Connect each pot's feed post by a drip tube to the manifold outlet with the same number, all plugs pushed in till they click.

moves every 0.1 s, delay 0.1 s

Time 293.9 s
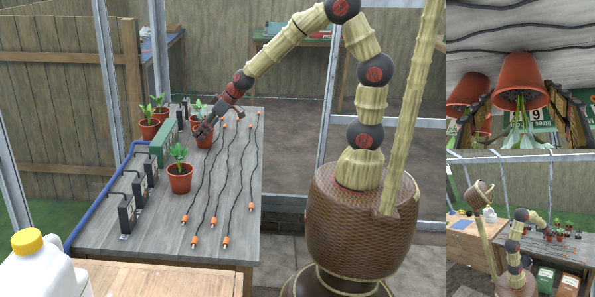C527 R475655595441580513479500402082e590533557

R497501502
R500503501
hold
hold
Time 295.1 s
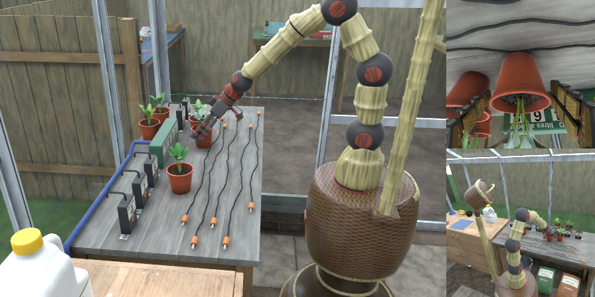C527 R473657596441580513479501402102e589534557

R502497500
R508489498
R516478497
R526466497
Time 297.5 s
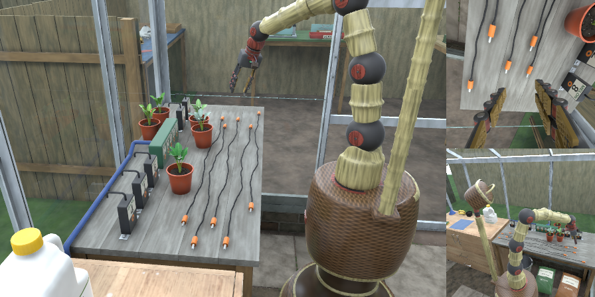C527 R514632659474594523405479478052e600529568

R477528504491515494500
R477527503491515492500
R478527502492515491500
R478528503493513491500
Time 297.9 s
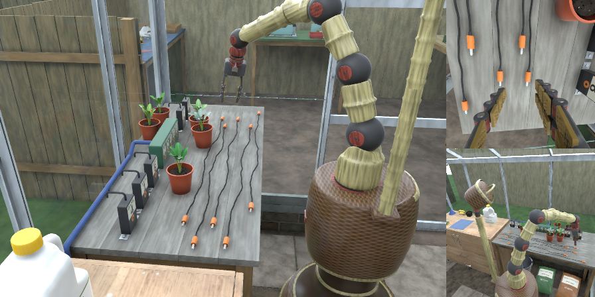C527 R502646662491599513401490506052e580540585

R481528502494510492500
R487526501496506494500
R493521499498503497500
R498510498
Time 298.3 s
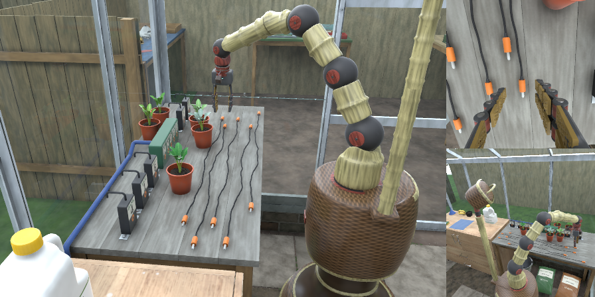C527 R496656663501600507401500517052e569549592

R500501499
hold
hold
hold
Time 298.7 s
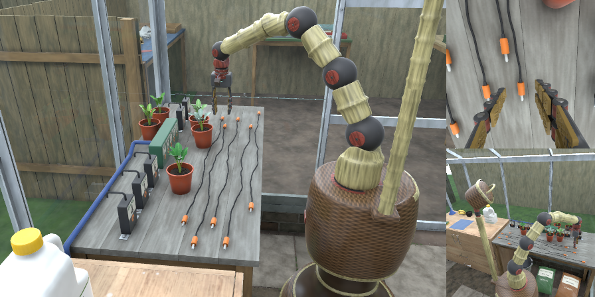C527 R495658663501600507402500517052e568550593

hold
R501498498
R501498497
hold
hold
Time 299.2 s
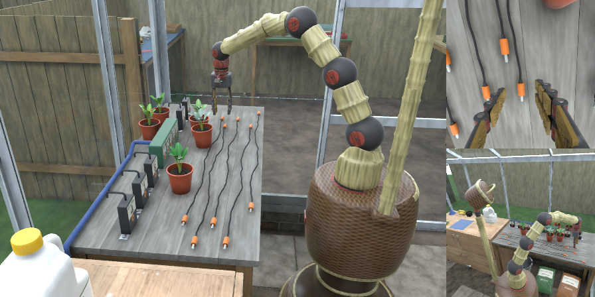C527 R495658662501600507401500517052e568550593

hold
R501503498501498500477
R500508496501497500500
R500511496
R501512498500499500500
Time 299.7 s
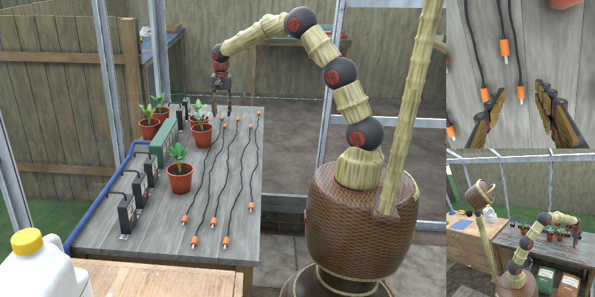C527 R495661662501600507401500515051e567551592

R501512499
R501511499
R501509498
R501508498
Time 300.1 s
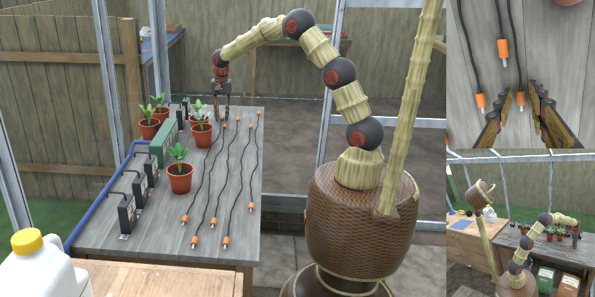C527 R495666662501600507401500514029e566552594

R501504499
hold
hold
R501502499
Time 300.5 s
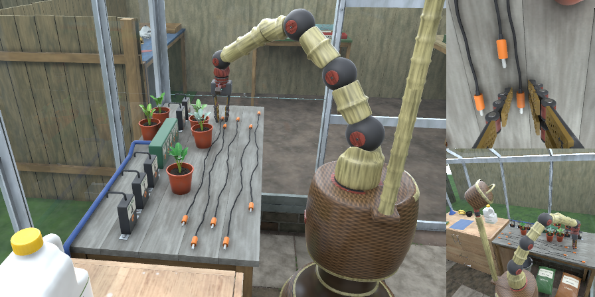C527 R495667662500600507401499514029e566553594

R502500499500500499471
hold
hold
hold
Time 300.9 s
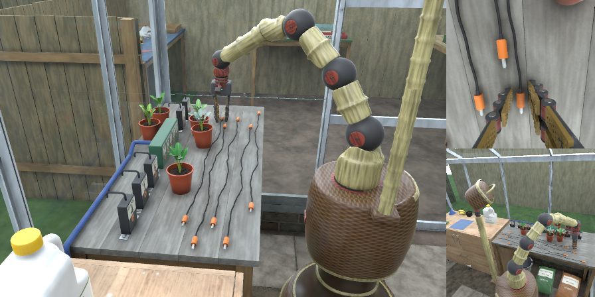C527 R495667662500600507401499514027e566553594

R502500498
hold
hold
hold
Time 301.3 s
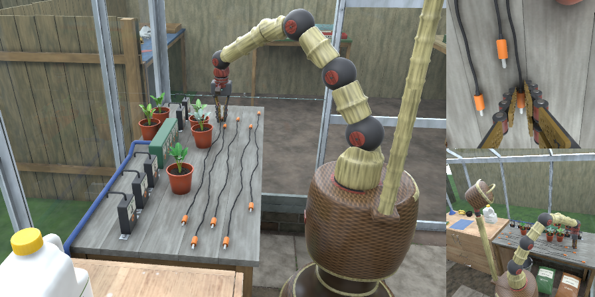C527 R495667662501600507401500514013e566553594

hold
hold
hold
hold
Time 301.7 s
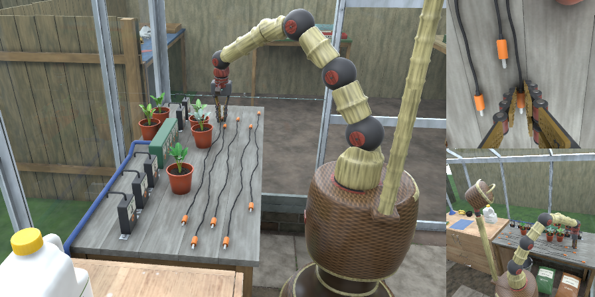C527 R495667661501600507401500514013e566553594

R501487497
R502476493501499501500
R503472481504495505500
R506478468507491509500
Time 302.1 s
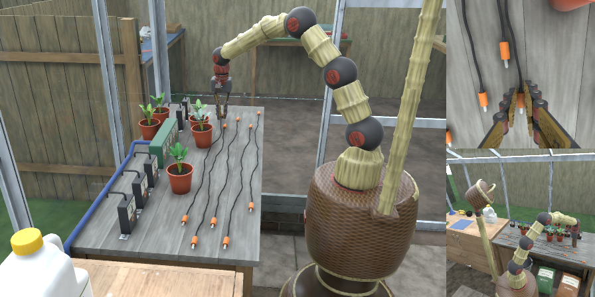C527 R496661658498600509401497511013e570548589

R506485463508488510500
R505490465508487510500
R505495467507486509500
R505496467508485509500
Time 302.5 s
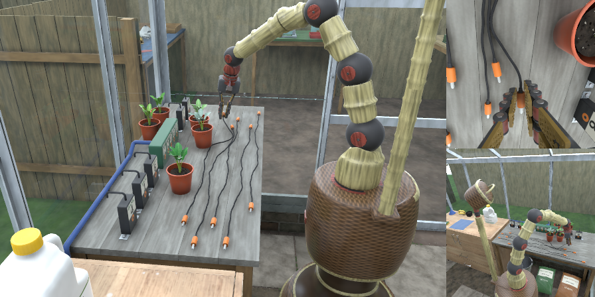C527 R497657645483597519402483494013e580539578

R505495466508485508500
R505496464509485508500
R505496463509485508500
R504497461508484506500
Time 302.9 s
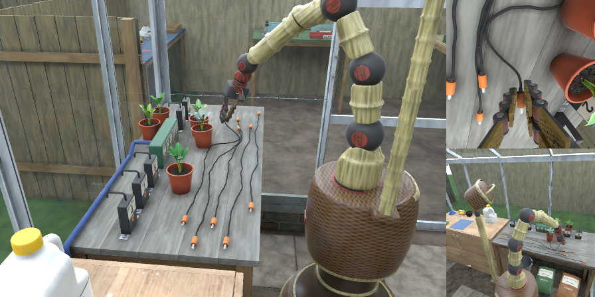C527 R499656631466591525408474470013e591532566

R504496458506483503500
R503497455505482499500
R502498454504482497500
R502499454503482496500
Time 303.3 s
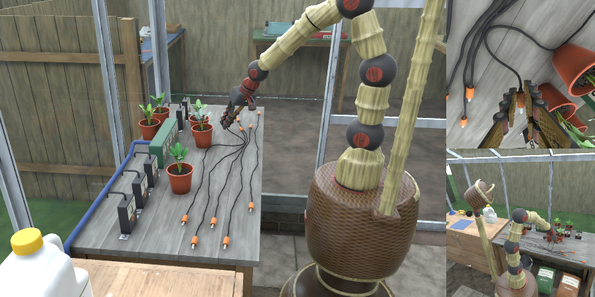C527 R501655613457587525419476446013e600529557

R501500454502481495500
R500500454502481495500
R496500454503481495500
R492501455502481495500
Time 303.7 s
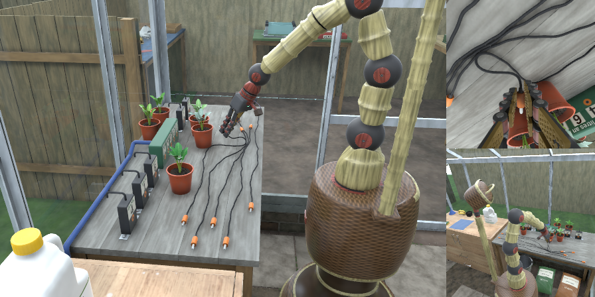C527 R500655594458589518436484425013e604528552

R484502461501482494500
R477502467501483492500
R471503476501484490500
R467503483500484489500
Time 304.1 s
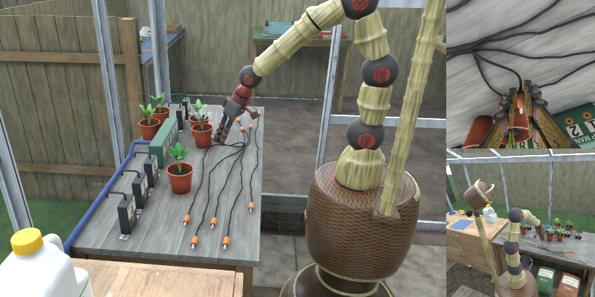C527 R493657578463592511456493411013e600529550

R466503489500484489500
R466503494500485489500
R466503498500485489500
R465502502500486489500
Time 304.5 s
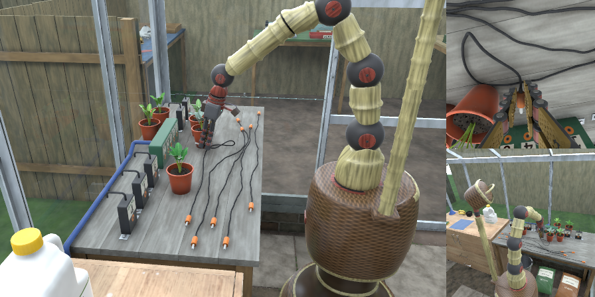C527 R476659574480598504479500402013e577535553

R466502507499489490500
R468502511499492492500
R476502513499496495500
R484500511
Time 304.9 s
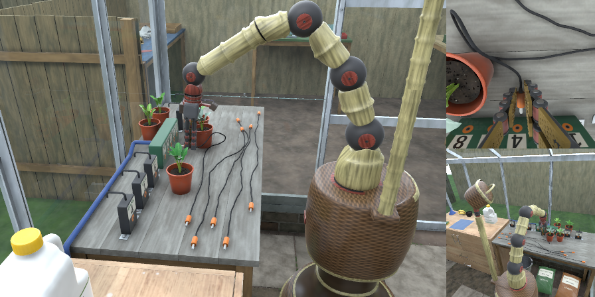C527 R463661577493600501492501400013e560544557

R493499506
R499498502
hold
hold
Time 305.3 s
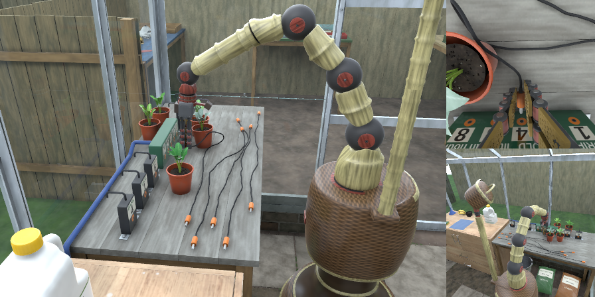C527 R461661579493600501491501400013e558545558

hold
hold
R501499501
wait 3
R497497501
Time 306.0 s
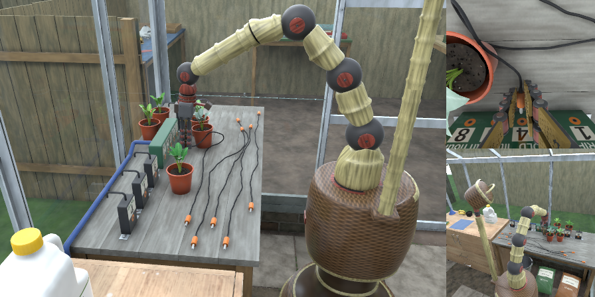C527 R461661579493600501491501400013e558545558

R493496500499499500500
R492496500
R494498501
R494498501
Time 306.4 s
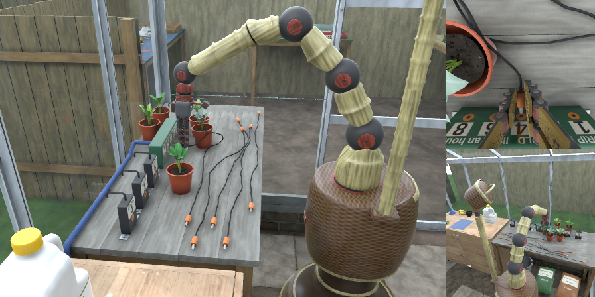C527 R458660579493600500492500400013e556547559

R494498501
R493498501
R493498502
R495498501
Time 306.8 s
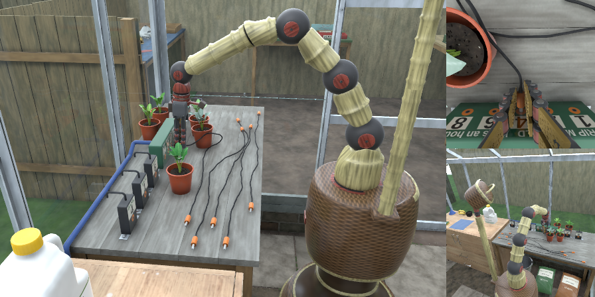C527 R455660579494600500492500400013e554548559

hold
hold
hold
R494497501
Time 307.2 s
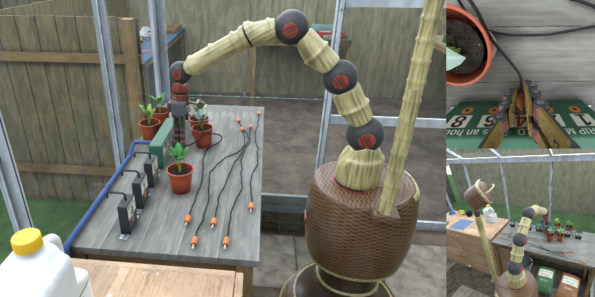C527 R454660579494600500492500400013e553549559

R491496501
R488496501
R485495501
R484495501
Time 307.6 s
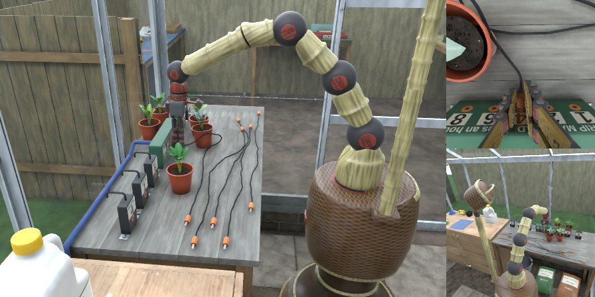C527 R453660579496600500492500400013e551551560

R483495500
R485495502
R488494503
R493495502
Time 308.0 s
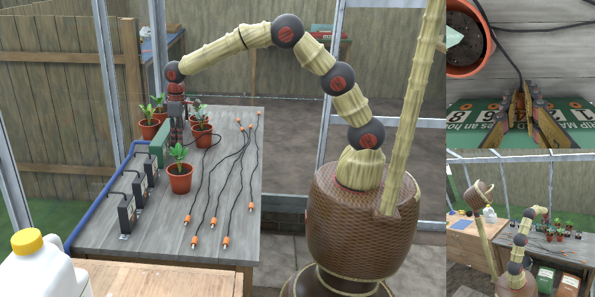C527 R452660579497600500492500400013e549553560

R497496501
R501497500
R504497500
hold
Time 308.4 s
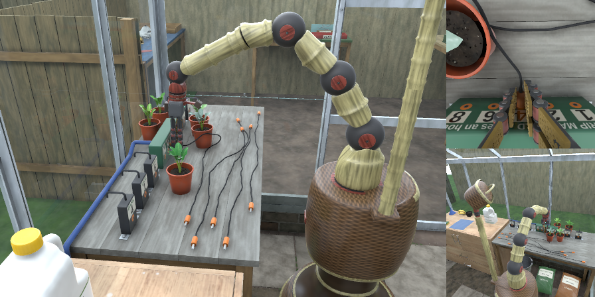C527 R452660579494600500492500400013e550551560

hold
hold
hold
R504497500500500500514
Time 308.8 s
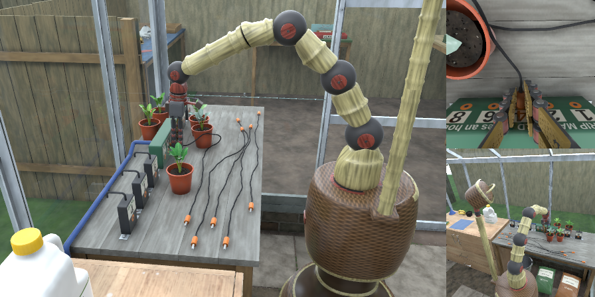C527 R452660579493600500492500400013e552550559

hold
hold
hold
hold
hold
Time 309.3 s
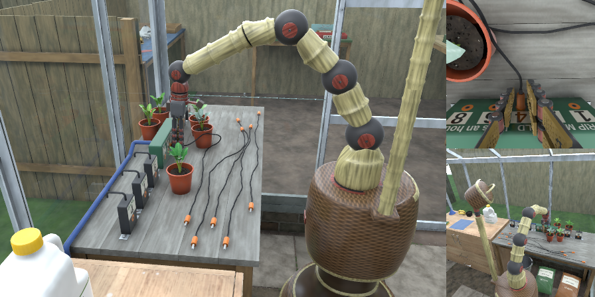C527 R453660579493600500492500400026e553549559

R502494499
R507482497
R515476489501499504525
R522478477502496509500
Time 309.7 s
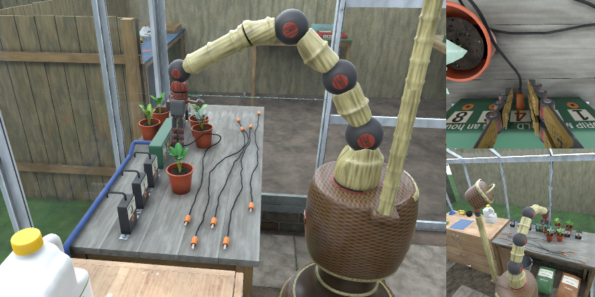C527 R454657579493600500492500400027e554548559

R526485470503492512500
R523490470504489514500
R520495473504488514500
R518496474504488514500
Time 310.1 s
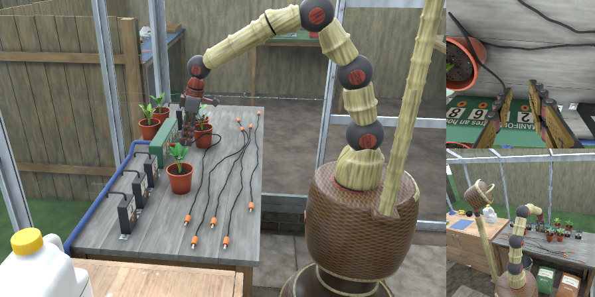C527 R463651568477597503502504400034e572537552

R519495475504487514500
R520495474504487514500
R520495474505487514500
R520496473505487513500
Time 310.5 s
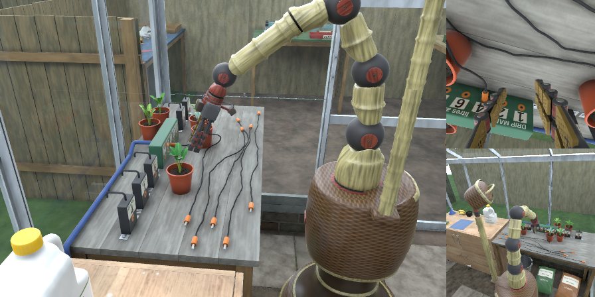C527 R471650557456590503519513403052e589531547

R522495470505486511500
R526495466506484507500
R528495461506482503500
R527496458506482499500
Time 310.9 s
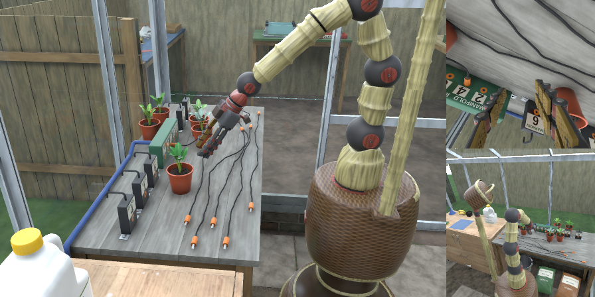C527 R480648544442582500535525410052e603528544

R521497455506482498500
R514498452506481499500
R504500451505481499500
R495501451505481499500
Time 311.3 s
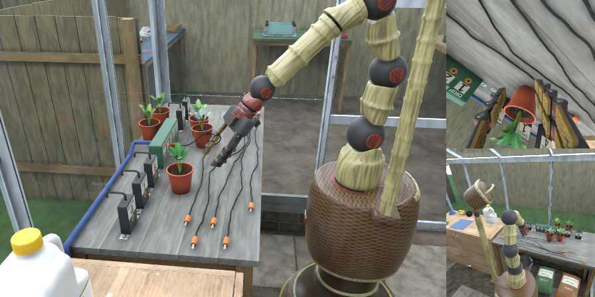C527 R489648525443582493557534425052e610528543

R489502455505482497500
R487502461506484492500
R486502466506485488500
R486502469506486487500
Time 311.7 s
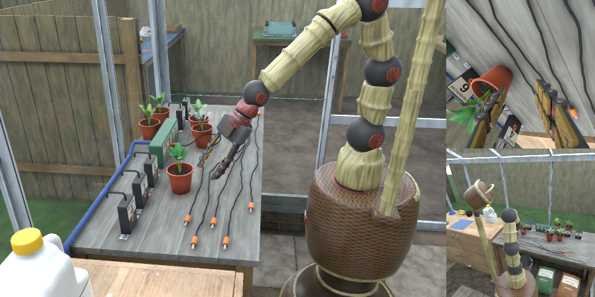C527 R485649506450586487576536445052e602529539

R487502470505486487500
R488502471505487487500
R488502472505487487500
R488503473505487487500
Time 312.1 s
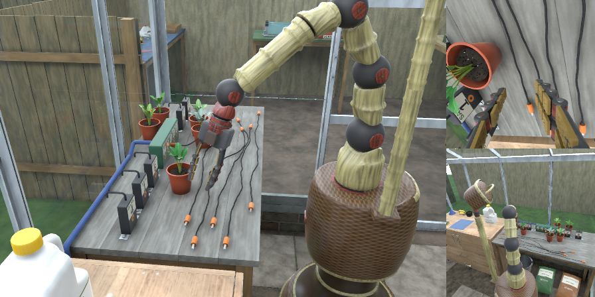C527 R479650493471595487591523465052e585533532

R488503473505488487500
R489505473504490487500
R490508477503493489500
R493512484501496494500
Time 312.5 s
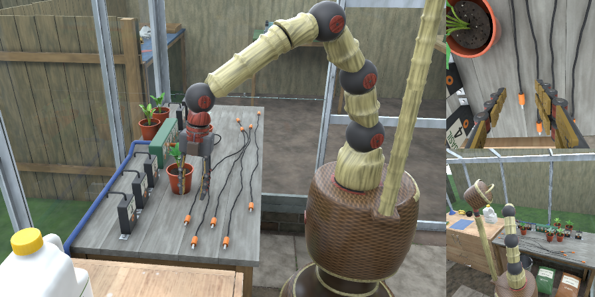C527 R474653481492599492598506483052e568541523

R497510492500498498500
R500504498
hold
hold
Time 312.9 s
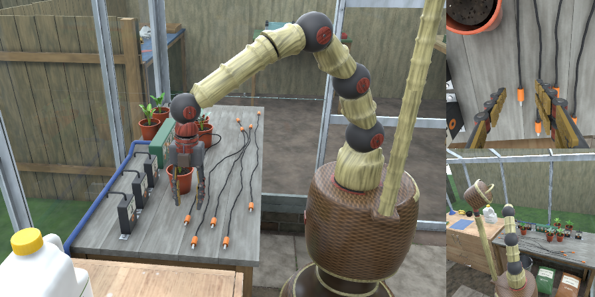C527 R472657476499600493599500487052e561546519

hold
R500506496500502500477
R500513492500503499500
R501516493
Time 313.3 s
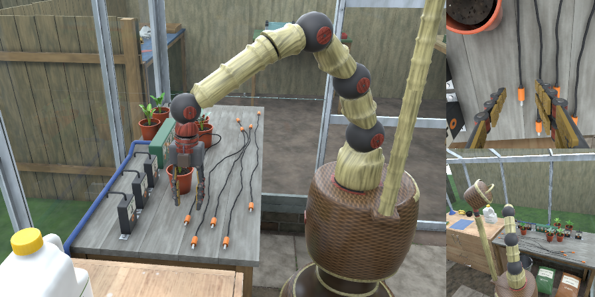C527 R471658476498600493599501486052e561546519

R501513498
R502511501
R501510502
R501508501
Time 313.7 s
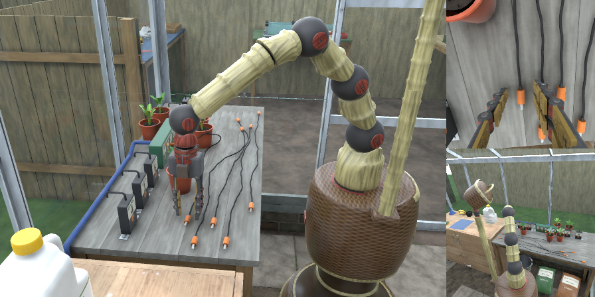C527 R471665474499600493599500484037e558549517

R501504501
R501501500
R501500501500500501471
hold
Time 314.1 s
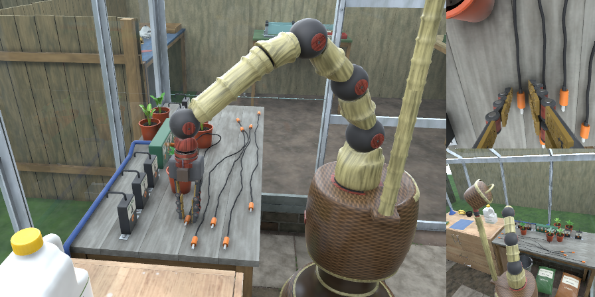C527 R471667474499600493599500484029e557550517

hold
hold
R501500501499500500500
hold
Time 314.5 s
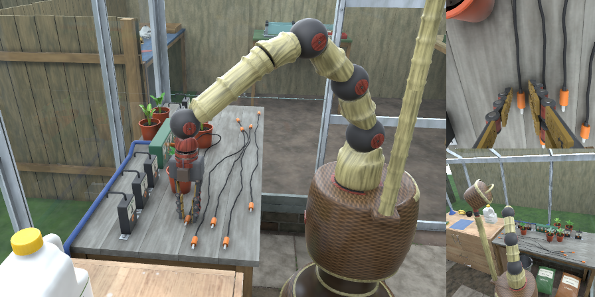C527 R471667474499600493599500484026e557550517

hold
hold
hold
hold
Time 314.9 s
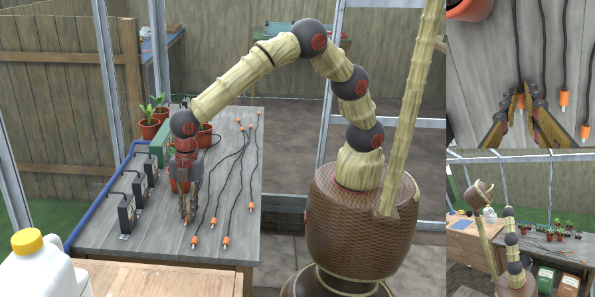C527 R471667474499600493599500484013e557550517

hold
hold
hold
hold
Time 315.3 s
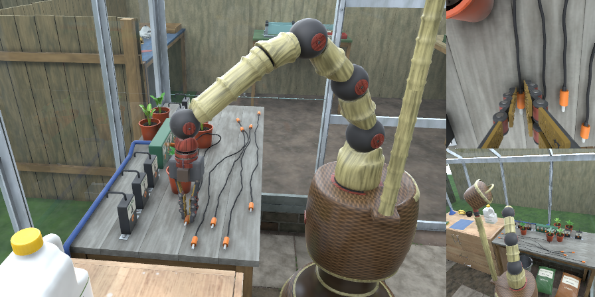C527 R471667474499600493599500484013e557550517

R501489500500502500500
R500480500500505500500
R499478498501511500500
R498484497501516500500
